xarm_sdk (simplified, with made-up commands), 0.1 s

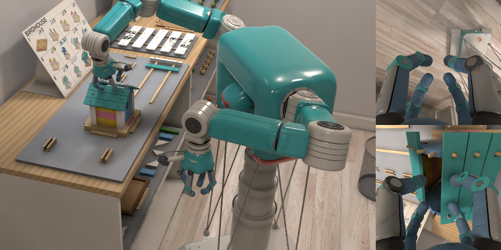R 488 -272 186, -23 -35 -91, 94 16 -30, 47, tips 0 -30 123, 30 0 123, 0 29 123, -30 0 123. L 388 359 216, 0 0 -100, 70 -72 0, 26, tips 0 19 123, 20 0 123, 0 -20 123, -20 0 124. Base. Camera 743 1270 1083, -28 -78 -57, -95 31 4
right.set_servo_cartesian([487.5, -271.9, 186.4, -161.7, 16.9, 104.9])
right.set_gripper_position(313)
right.move_thumb(0.0, -30.4, 123.3)
right.move_index(30.4, 0.0, 122.9)
right.move_middle(0.0, 29.5, 122.7)
right.move_ring(-30.2, 0.0, 123.1)
left.set_servo_cartesian([387.6, 359.0, 216.0, -179.9, 0.1, 44.2])
left.set_gripper_position(176)
left.move_thumb(0.0, 19.4, 123.4)
left.move_index(20.2, 0.0, 122.6)
left.move_middle(0.0, -20.1, 122.7)
left.move_ring(-19.8, 0.0, 123.6)
base.move(0.0, 0.0, 0.0)

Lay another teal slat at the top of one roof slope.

right.set_servo_cartesian([488.1, -269.9, 193.0, -161.6, 16.8, 104.9])
right.set_gripper_position(340)
right.move_thumb(0.0, -32.4, 123.3)
right.move_index(32.4, 0.0, 122.9)
right.move_middle(0.0, 33.5, 123.7)
right.move_ring(-33.2, 0.0, 123.1)
left.set_servo_cartesian([387.6, 358.8, 216.2, -179.9, 0.1, 44.2])
left.move_index(20.3, 0.0, 122.6)
left.move_middle(0.0, -21.0, 123.2)
left.move_ring(-20.2, 0.0, 123.4)
